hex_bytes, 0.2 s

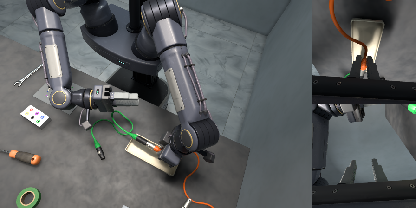R -25 561 364, 100 -3 1, 3 99 15, 34. L 71 649 227, -29 95 14, -46 -1 -89, 12. Camera 721, 6 85 53, 100 -8 0

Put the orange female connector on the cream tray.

800800800800800800B097FF800800807809803FFF
